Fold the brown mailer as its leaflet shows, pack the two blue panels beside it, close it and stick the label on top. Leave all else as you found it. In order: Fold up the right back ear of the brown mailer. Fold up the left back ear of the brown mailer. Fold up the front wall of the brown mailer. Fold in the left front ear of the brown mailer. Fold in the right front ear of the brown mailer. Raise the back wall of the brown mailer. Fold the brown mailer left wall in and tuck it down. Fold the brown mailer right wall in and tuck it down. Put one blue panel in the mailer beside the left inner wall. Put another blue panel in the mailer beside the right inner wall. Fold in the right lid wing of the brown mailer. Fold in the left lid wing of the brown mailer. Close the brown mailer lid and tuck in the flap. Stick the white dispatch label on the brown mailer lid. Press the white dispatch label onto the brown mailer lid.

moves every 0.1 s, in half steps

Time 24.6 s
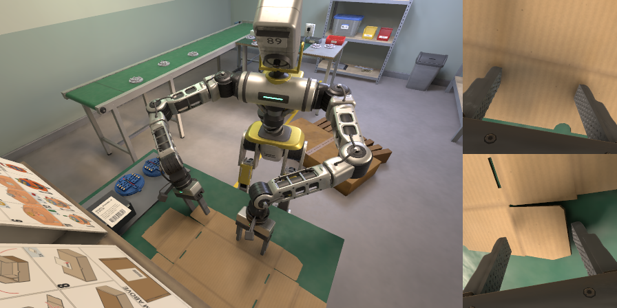C541 R469673376535591477424542549056e425613456 L513677345488598482416500555081e587609374

R505494496487500481483
R498494501485500476500
R499494503483500472485
R496496501481500471500
R499496498482500473494
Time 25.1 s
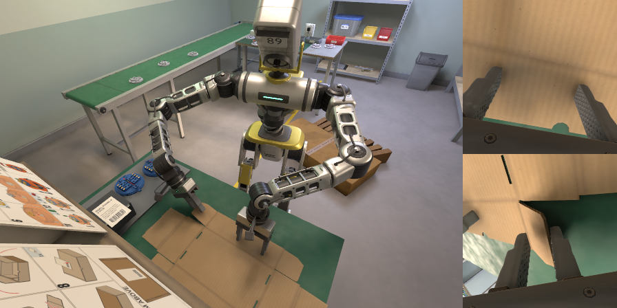C541 R469672376554576465436564542024e423616464 L513677345488598482416500555081e587609374

R501492497482500473500
R503490497482500475500
R501494497490500484500
hold
hold
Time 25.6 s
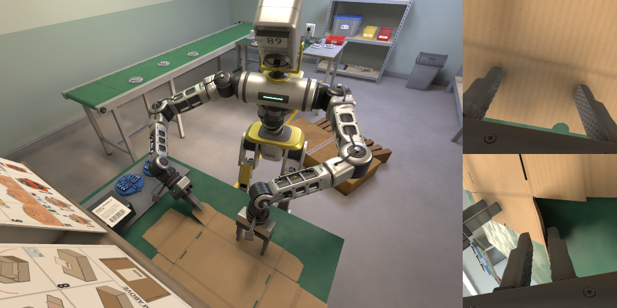C541 R469670376566562457448579534018e423621469 L513677345488598482416500555081e587609374

R500502500500500500482
hold
hold
hold
L500506500
L495484493
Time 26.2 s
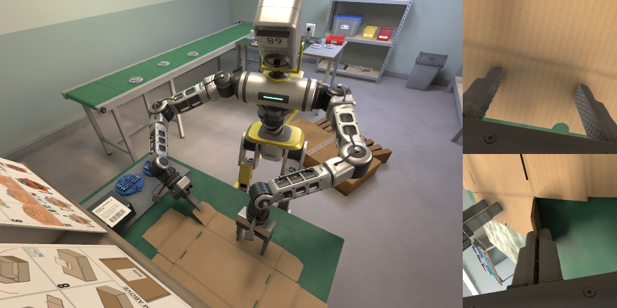C541 R469670376566561457449579533002e423621469 L513677345488598482416500555081e587609374

R499502503 L492460490
R501500515501496502500 L494462496500496500500
R505500532501492502500 L500484506500492500500
R510500552500488500500 L507498514500490500500
R513500565500486500500 L512500517500486500500
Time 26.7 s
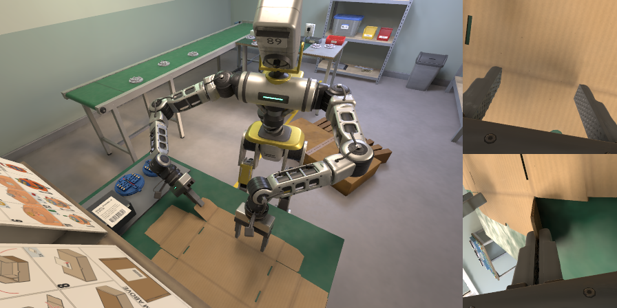C541 R470670380567561459448579532002e422620474 L512671345489598482414500552081e587607374

R515500571501484502500 L515502518500484500500
R516500573503482501500 L519502518500484500500
R515500571502482499500 L525508516500486500500
R516500569500484500500e492478537 L527514516500486500500e522498501
R514502557500488500500 L524516513500488500500
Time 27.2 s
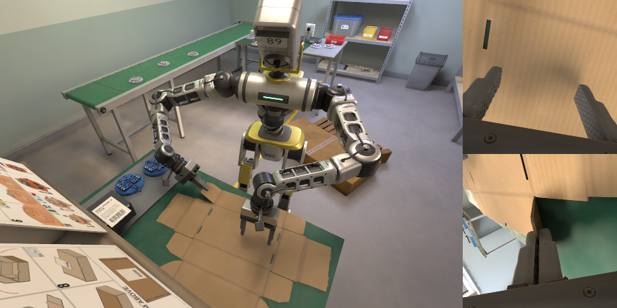C541 R474670401573561470443579524002e420616486 L518673350492598481408500538081e593607373

R510502539500490500500 L516512509500492500500
R506502521 L510516503
R501502508 L503520501
L500522500
L500520500
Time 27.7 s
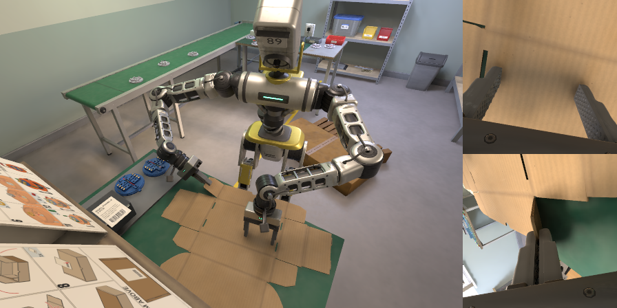C541 R476670406574561472443579521002e419614489 L520677351493598480406500535081e594609373

R500502500 L500514500
hold
hold
R491500503501498502518
R479494506501498502531
R463480498502500506500
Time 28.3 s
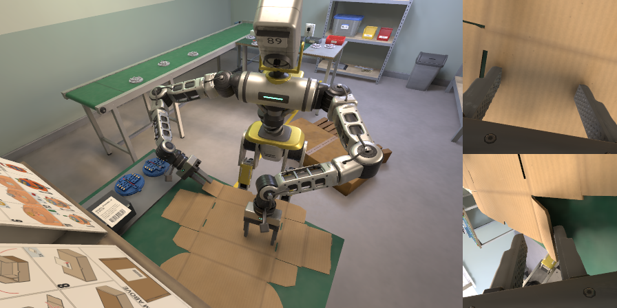C541 R474669407574562473442579521033e419614489 L520677351493598480406500535081e594609373

R453472481505500513510
R452478437511500530500
R457492394519500546511
R461498374522500554500e520500350
R462502371520500556510
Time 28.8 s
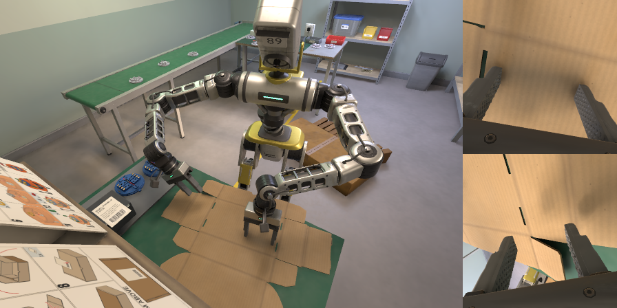C541 R462665389552583482422555529054e421613469 L520677351493598480406500535081e594609373

R468514371519502557500
R478526374519502557506
R484526391518500549500
R488518415514500538500
R492512454506500521500
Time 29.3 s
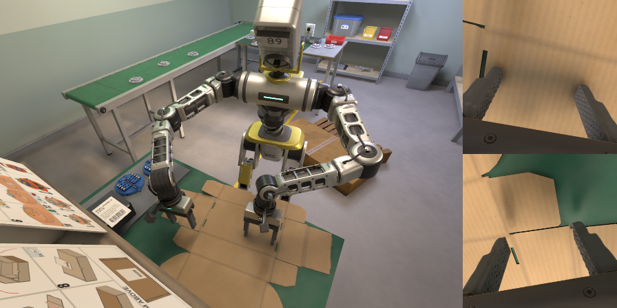C541 R456669361513599496407513535070e441610432 L520677351493598480406500535081e594609373

R496506484501500508500
hold
hold
hold
hold
R501504497
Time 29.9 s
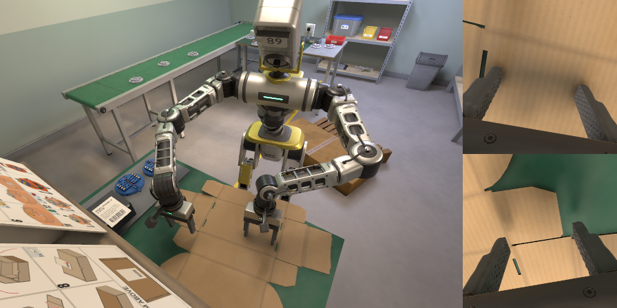C541 R455670358506600498407507535070e443609430 L520677351493598480406500535081e594609373

hold
R501504497
hold
hold
hold
R500522500
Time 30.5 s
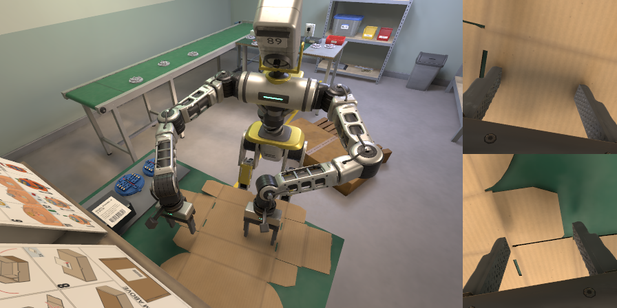C541 R456670358507600498407507535070e443610430 L520677351493598480406500535081e594609373

R500542500
R499538498
R499522498e504502494
R501514497
R503512497
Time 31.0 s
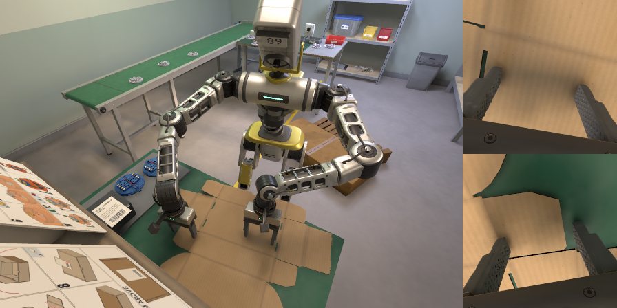C541 R456677358506600498407507535070e445612430 L520677351493598480406500535081e594609373

R507510495
R513510495
R517508494
R521508493
hold
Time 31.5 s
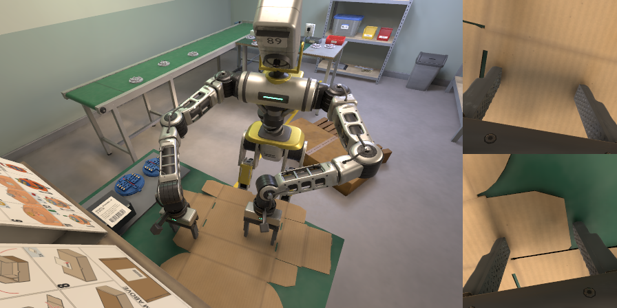C541 R457677357505600498407505535071e446612428 L520677351493598480406500535081e594609373

R511504496
R511494496
R509480495
R512470493
R516468492
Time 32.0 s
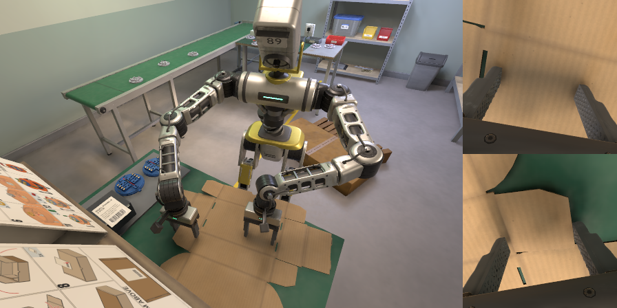C541 R458674357505600498407506535071e446611428 L520677351493598480406500535081e594609373

R521470493
R519472493498500494500
R498486501495500487500
R476502509491500476500
R472514510489500470500
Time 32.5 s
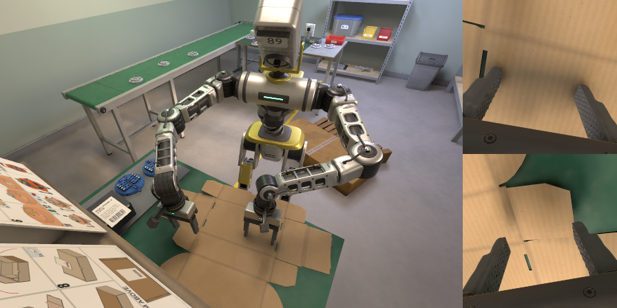C541 R458669357514599495408515535070e442610431 L520677351493598480406500535081e594609373

R482518504488500466500
R492522501488500466500
R492522501489500470500
R494514500493500481500
hold
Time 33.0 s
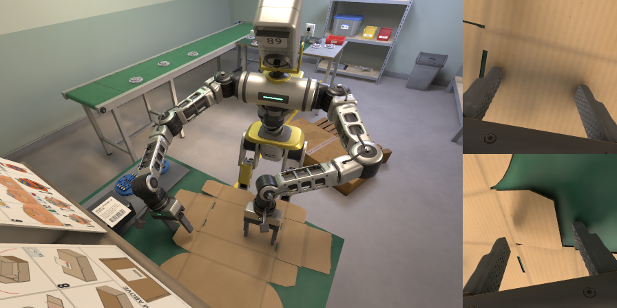C541 R455673358539591485415542532070e438617438 L520677351493598480406500535081e594609373

hold
R512504493
R524502489
R524492489
R512478493e499484496
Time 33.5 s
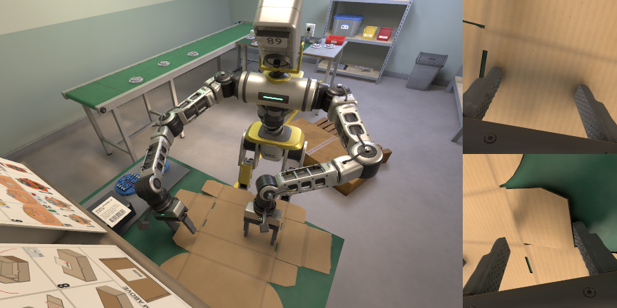C541 R458673357539591485415542532070e439617436 L520677351493598480406500535081e594609373

R514462493
R522458490
R533464486
R543474482
R548486480
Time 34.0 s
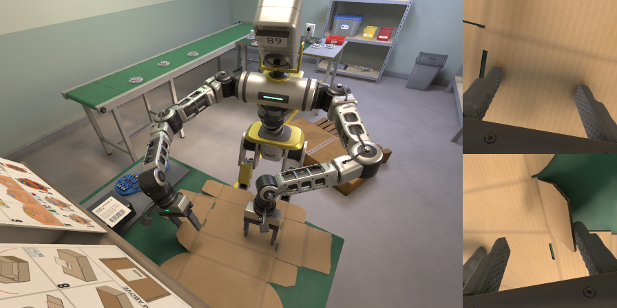C541 R463664355539591485415542532070e440612434 L520677351493598480406500535081e594609373

R548494480
R548502480
R548506480
R546514481
R544520482
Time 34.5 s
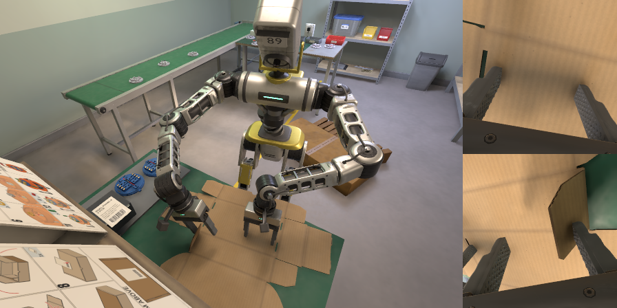C541 R477664349539591485415542532070e446613429 L520677351493598480406500535081e594609373

R539530484e524510485
R531536487e522510486
R520538491e518514491
R511532494e513514495
R505520496e508510497
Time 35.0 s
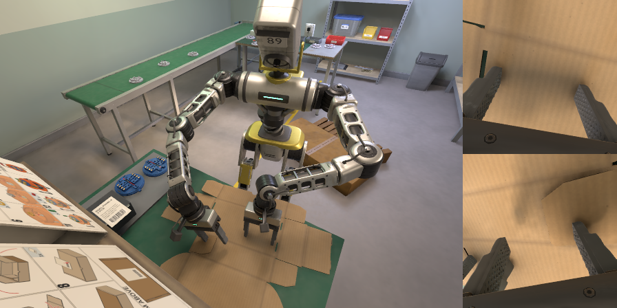C541 R484671347539591485415542532070e451616425 L520677351493598480406500535081e594609373

Re502502499
hold
R501506497
R494488500
R483468506
